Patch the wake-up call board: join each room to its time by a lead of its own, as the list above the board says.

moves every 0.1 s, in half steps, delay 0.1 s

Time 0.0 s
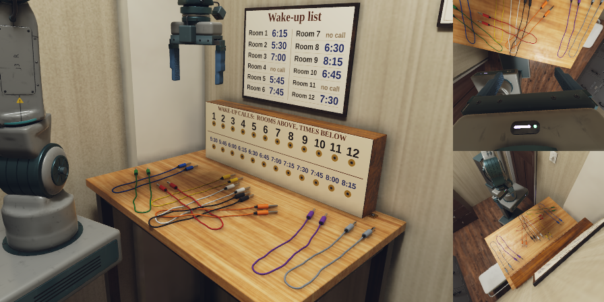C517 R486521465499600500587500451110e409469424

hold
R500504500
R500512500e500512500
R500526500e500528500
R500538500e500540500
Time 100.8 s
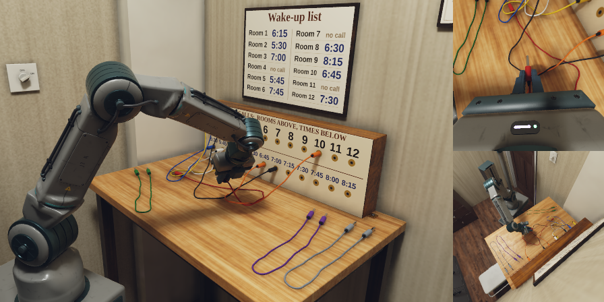C517 R502598506475577559592500539012e449520427

R582448521500580500500
R580448520501580498500
R581450518501580498500
R577452520501578498500
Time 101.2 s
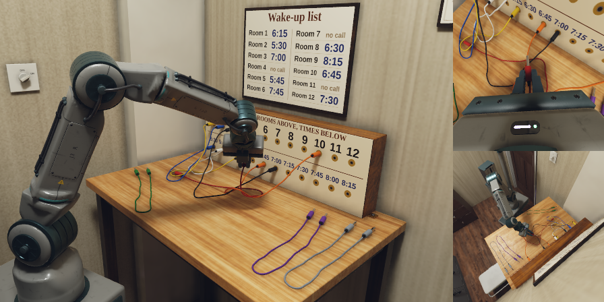C517 R520587510511577563598501482012e440516432

R575458524500572500500
R572472531500556500500
R565484536499542497500
R550498534499526497500
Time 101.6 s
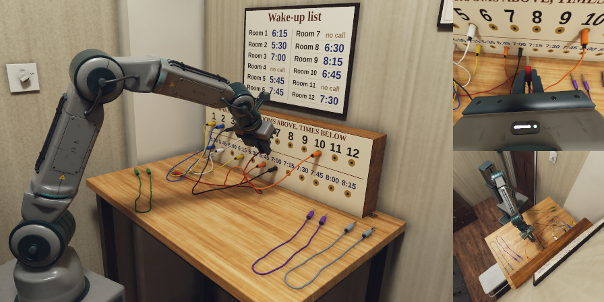C517 R535579515540577550577501437012e439516441

R534504529498514499500
R521506516498506499500
R509504508
hold
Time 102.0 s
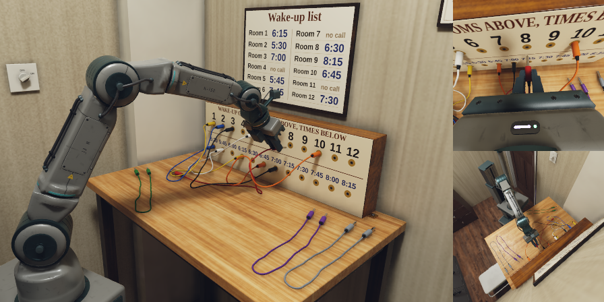C517 R544579521547577544568500427012e443519448

R502500501
R502500501500500500500
R500500500
hold
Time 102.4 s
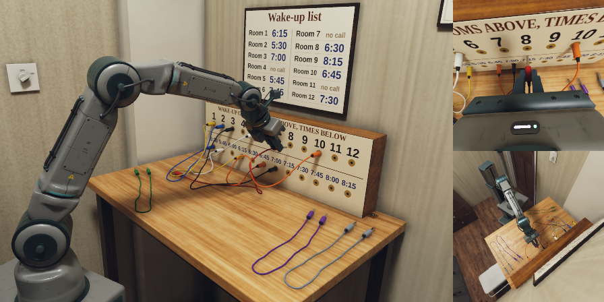C517 R544579522547577544568500427012e444519448

R500500500501500498500
R505502503510500492500
R508504505518500483500
R508504505515502484500
R507500507509502489500
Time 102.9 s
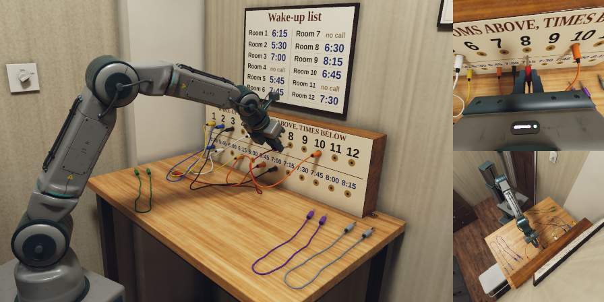C517 R545580522551571549568501427012e443518446

R511500512504500493500
R516502512
R516500515
R517500518
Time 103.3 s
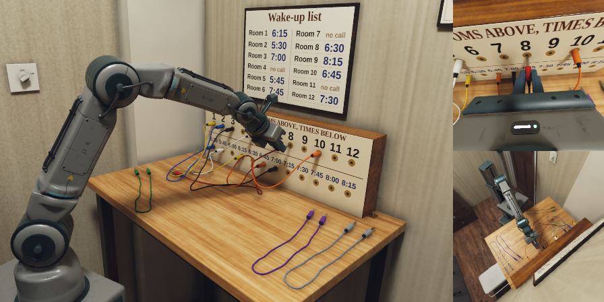C517 R547580524556565551568500426012e444519446

R519500519
R519500519
R521500520501500498500
R522500521
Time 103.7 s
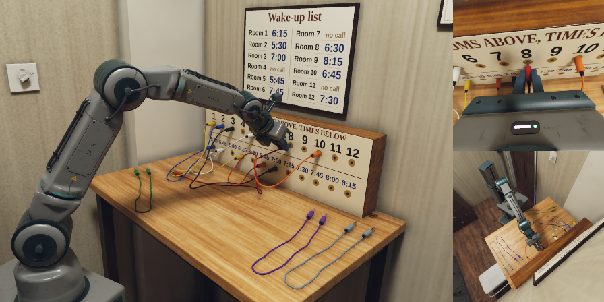C517 R550580527555566551568500426012e447521449

R522502521504500498500
R517502515
hold
hold
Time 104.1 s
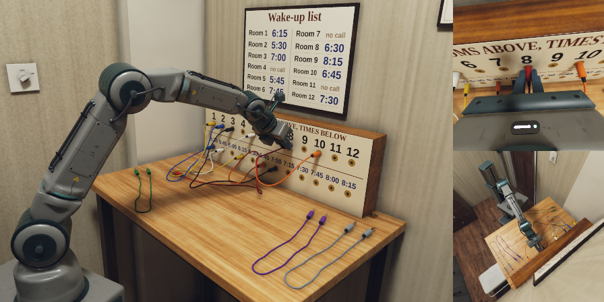C517 R552580529555566551568500427012e450523451

R507502507
R502500501501500498517
hold
hold
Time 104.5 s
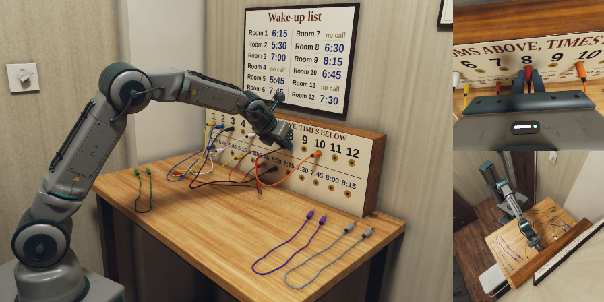C517 R553580529555566551568500427029e449522450

hold
R498498499
R494492494499500502500
R487482487498500503500
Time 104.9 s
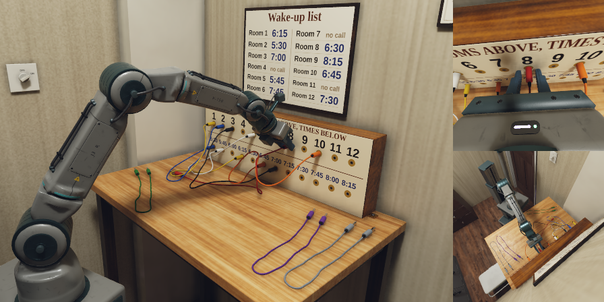C517 R552580530555565552568500427029e449522450

R472468477494498506500
R454458471490494508493
R429452467487484513500
R410458467483474515500
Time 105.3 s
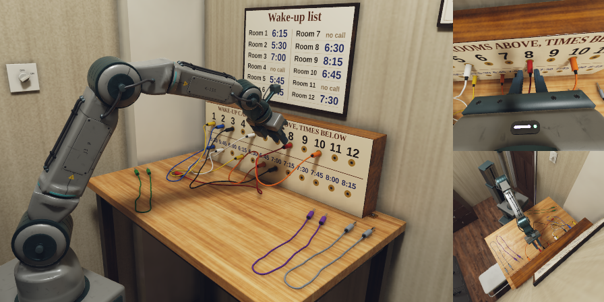C517 R545572524551570550570500429022e444519448

R393470475482462514500
R383486488482452514500
R381506508481442512500
R386522527482436510500
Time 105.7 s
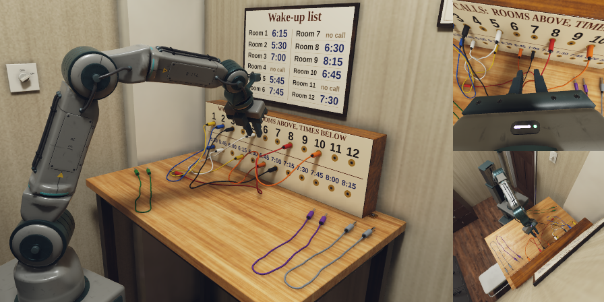C517 R523567520529581551588499452022e434514442

R389536546482430505500
R390544554483428504500
R392548559485426502500
R394550559486426500500e532514520
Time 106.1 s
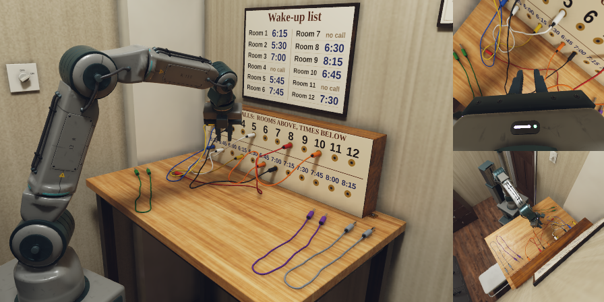C517 R499575529500588548600499501022e433514442

R401552556487430499500
R410554552488436497500
R427562549490444496500
R445570543492454495500
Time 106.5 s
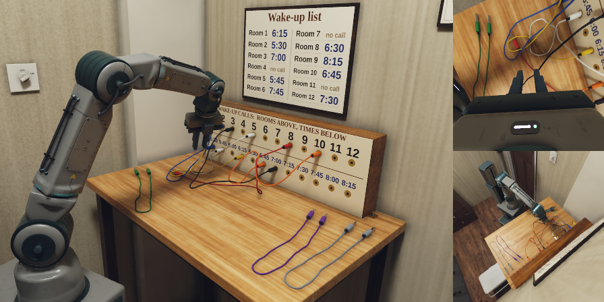C517 R479586540481592534587500548022e439517448

R464574534493466496500
R476572527495478497500
R489560514498488499500
R496544507500494500500
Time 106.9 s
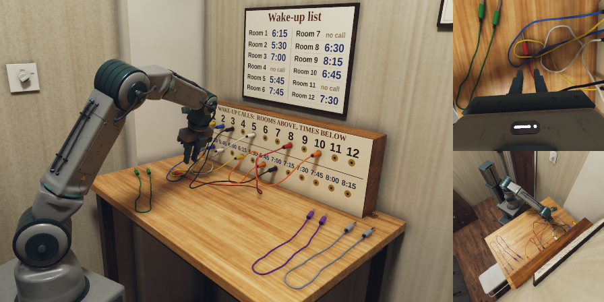C517 R472601547477594525574500567022e446522456

R500524500
R500510500
hold
R500500500
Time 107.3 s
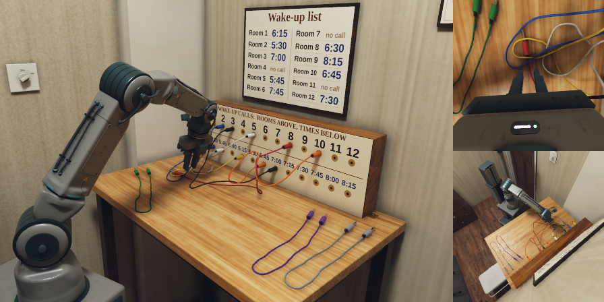C517 R471606547476594525573500568022e448524457

hold
hold
R501510503500490500500
R501524506500480500500
R500542507500476500500
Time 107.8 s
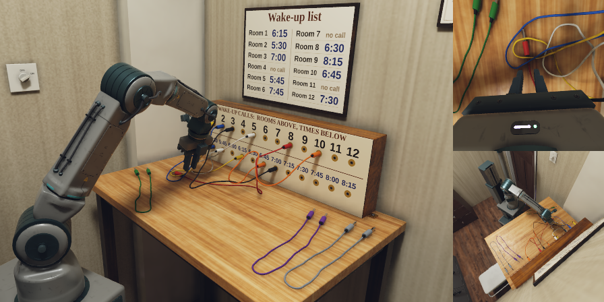C517 R472607548475594524570500571022e449524458

R498548506500478500500
R500542504
R502528501500496500500
R501512498
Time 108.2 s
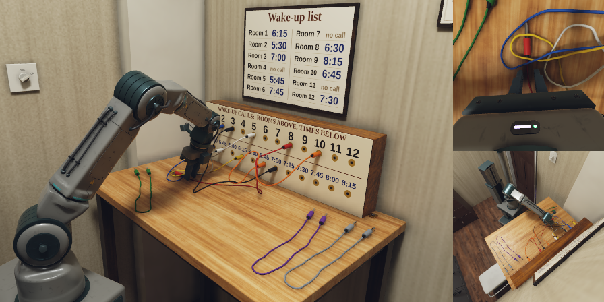C517 R472616549472594521561500579022e454529461

R499504497501500498478
hold
hold
hold
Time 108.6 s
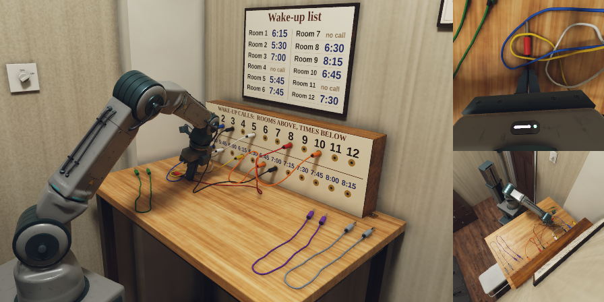C517 R471616548473594521561500580003e454529461

R503504502
R508504495500502500500
R515502488500506500500
R525498471498514499500
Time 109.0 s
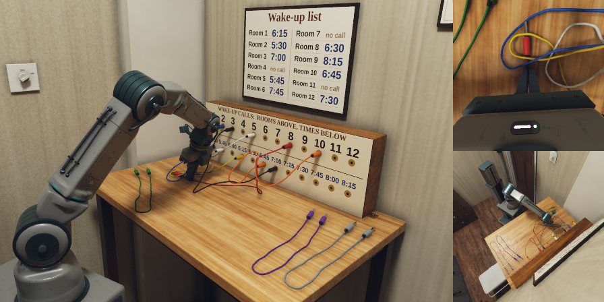C517 R471616548472594521561500579003e455529461

R530494455498520499500
R520492449502530501500
R505492447502542501500
R486494444500554500500
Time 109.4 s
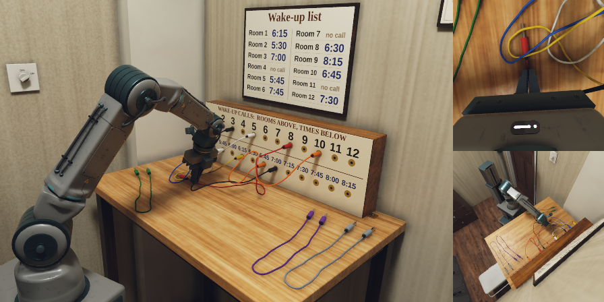C517 R476615539477594526574500567003e452525455

R473496441500560500500
R463498442500558500500
R458502443499552502500
R456504446499546502500
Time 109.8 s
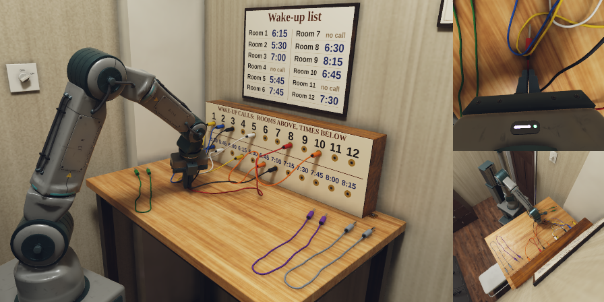C517 R470615527490594533595500531003e436515446

R455504448500538500500
R462504459500530500500
R471504470499522502500
R486502484499512502500
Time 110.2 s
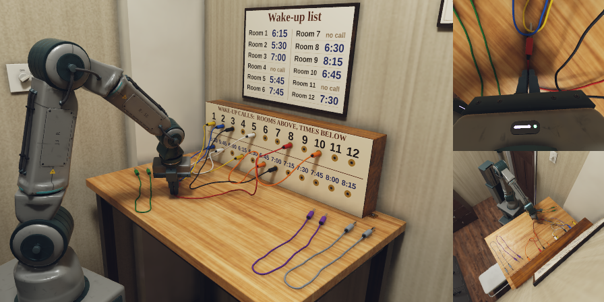C517 R463616518498594535600500507003e419510442

R494500494500504500517
hold
hold
hold
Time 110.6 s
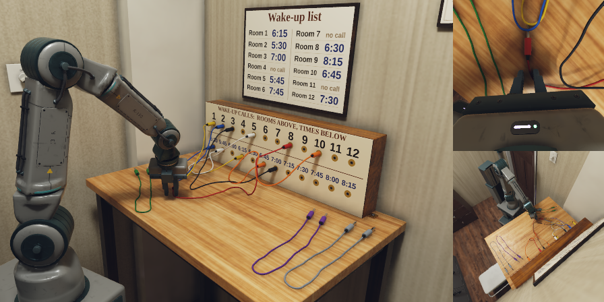C517 R461616516500594535600500501020e415509441

R500498500
R500488500
R501476503503500499500
R503462518513504499500
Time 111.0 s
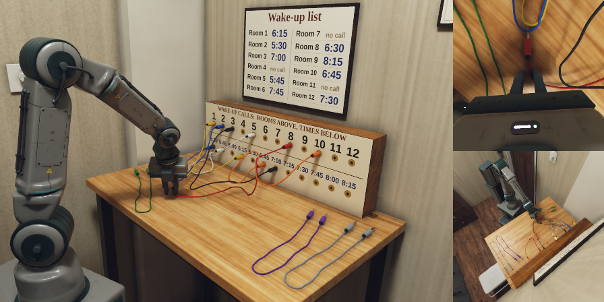C517 R461615516499594535600500501020e415509441

R504454538526508500509
R507460556540512499500
R511472566546514498500
R511486547534510498500
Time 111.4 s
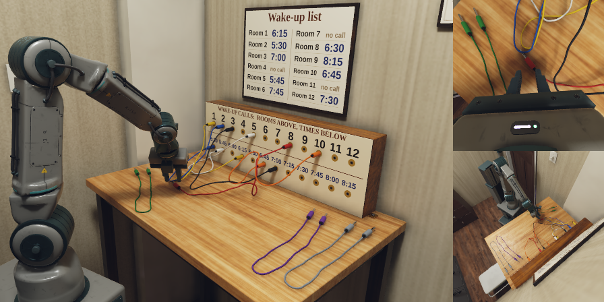C517 R462606525503584554600500495029e410508439

R507494523518506497500
hold
R499500502
hold
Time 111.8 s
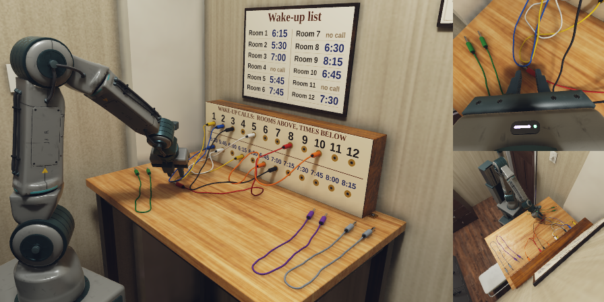C517 R463605529506577564600500491029e411508439

hold
hold
R501504503502486501500
R504506505502470501500
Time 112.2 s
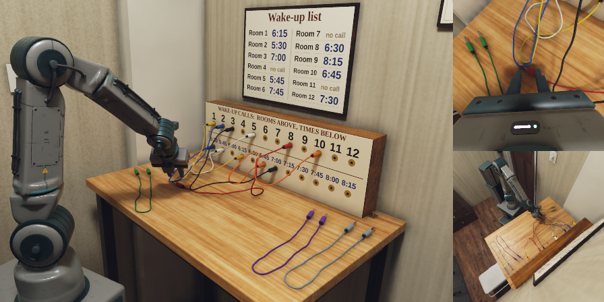C517 R463605529506577564600500491029e411508439

R510512506500448500500
R511516509498430499500
R514520509500420500500e622534513
R512522507500422500500e621542515
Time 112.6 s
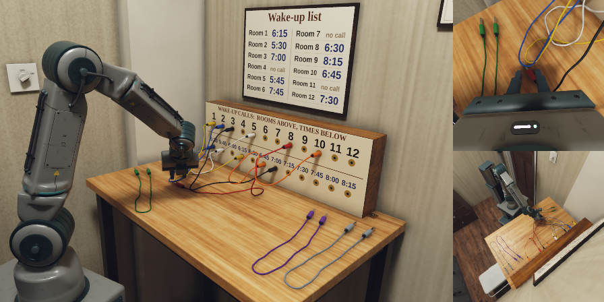C517 R464608531479577561594500533029e425511442

R510528504500436500500
R504534505500454500500
R503532502500476500500
R502524501500492500500
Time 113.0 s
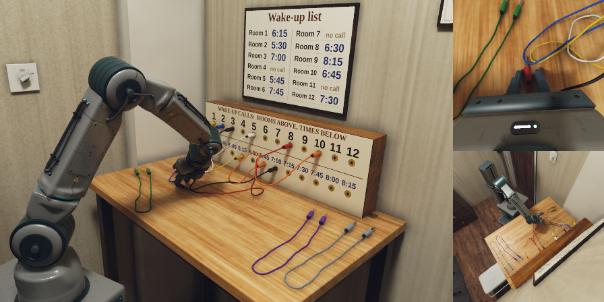C517 R466614532456576547573500569029e446520445

R499512502
R499504502500500500471
hold
R502504504
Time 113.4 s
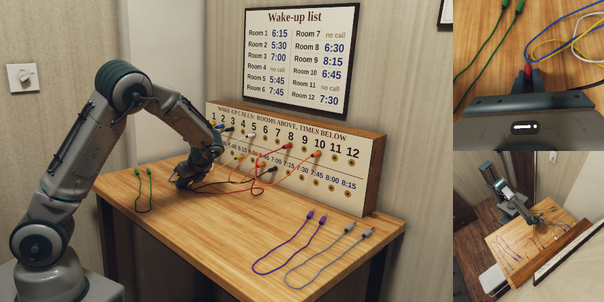C517 R466615532455576546571500570013e449521446

hold
R502504501
R503502495500504500500
R506500487500510500500
R507490467498524499500
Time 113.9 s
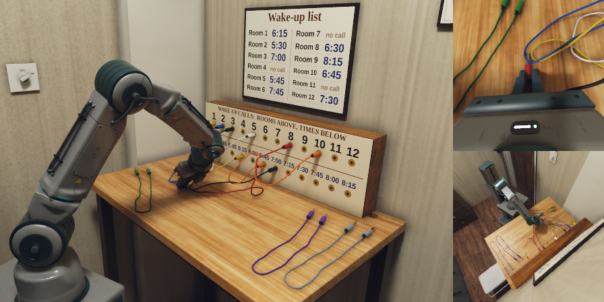C517 R466615532455576546572500570013e449521446

R503478450500538500500
R496464439500554500500
R494456435500568500500
R498452442500578500500
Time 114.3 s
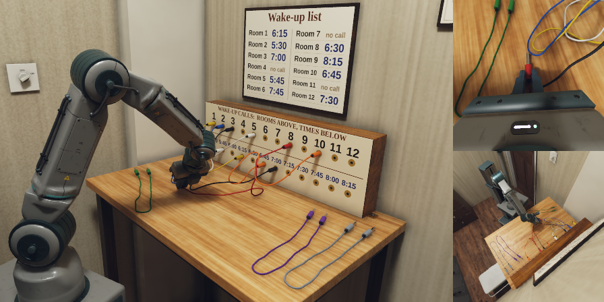C517 R467612523468576556587500549013e435514439

R508450458500582500500
R525450478500584500500
R538450496500584500500
R551458513500578500500
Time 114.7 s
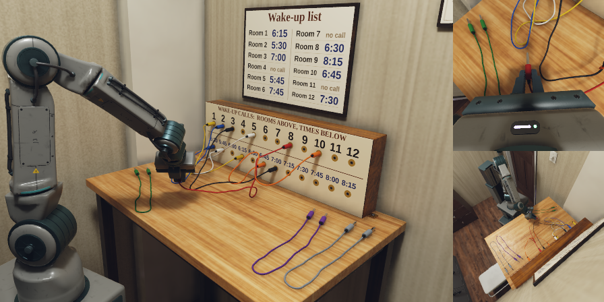C517 R469601513506576564600500491013e403508437

R556466523500568500500e475502517
R551478527500546500500e507502519
R540490527500526500500e529500511
R533498526502516501500
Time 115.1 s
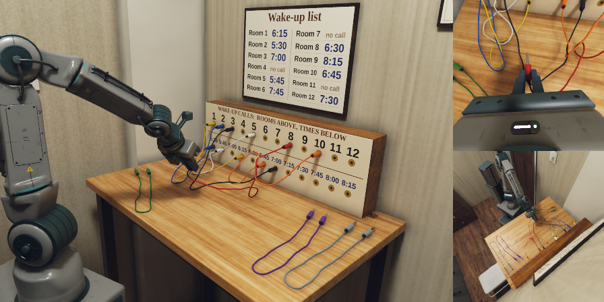C517 R479594517534577554584500446013e396508440

R532498527502514501500
R532498527500514500500
R532496527500512500500
R534498529503510499500
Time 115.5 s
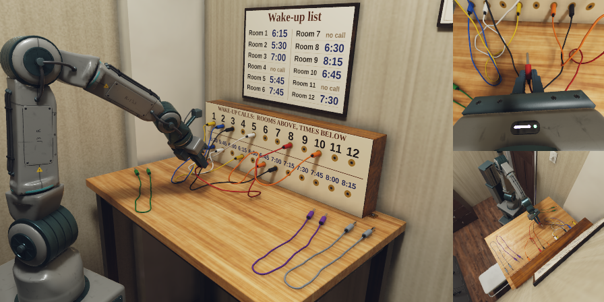C517 R486594523540577550578500438013e407508439

R536502532503510499500
R536504532500510500500
R536502532500510500500e555512514
R541504533500510500500e560516517
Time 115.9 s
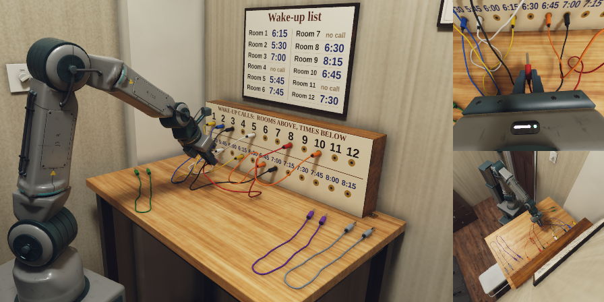C517 R494594530543577547574500432013e421510438

R556514547500510500500e570524535
R566524560500510500500e577532551
R567530563
R559530556
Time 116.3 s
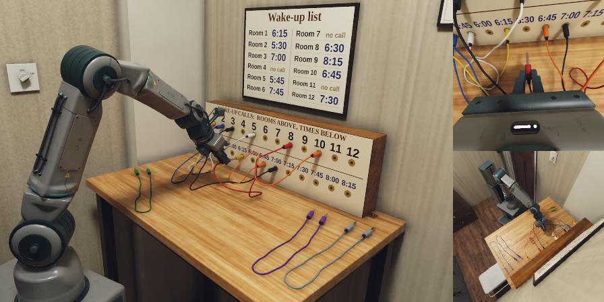C517 R505597540546577544569501427013e436515445

R548526544
R534520533
R519508519
R509502508
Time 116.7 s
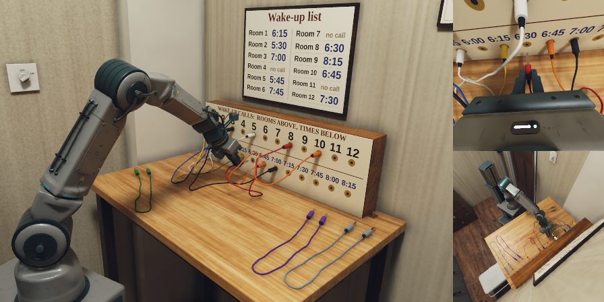C517 R515602550547577544568501427013e448522454

R502500501
hold
hold
hold
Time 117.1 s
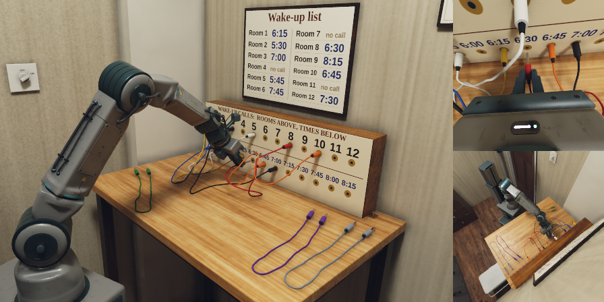C517 R516603551547577544568500427013e449523454

R505500503
R510498506500498500500
R514500511
R515498514
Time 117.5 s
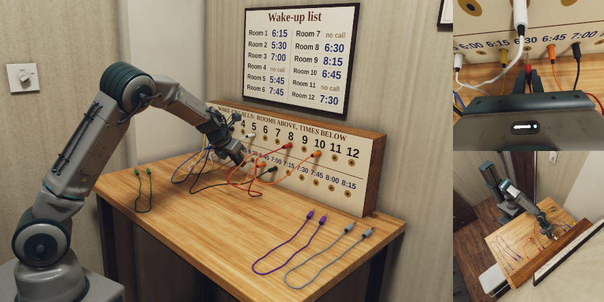C517 R517603551546577544568501427013e450524455

R515500517
R518500516
R518500516501498498500
R520500517
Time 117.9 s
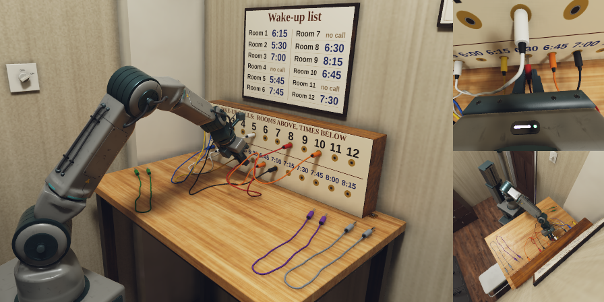C517 R520603555546577544569500427013e453526457

R521500520
R519500519
R521502520
R516500515504500498500
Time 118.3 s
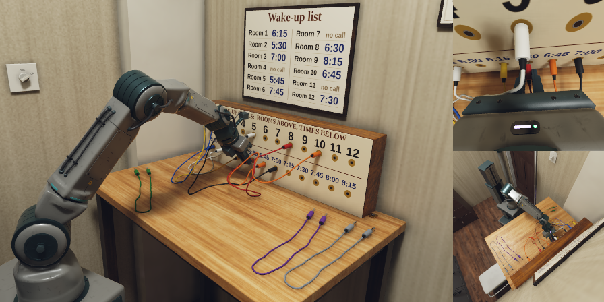C517 R523603557546577544569500428013e456529458

R511500512
hold
hold
R506500506
R503500502500500500516
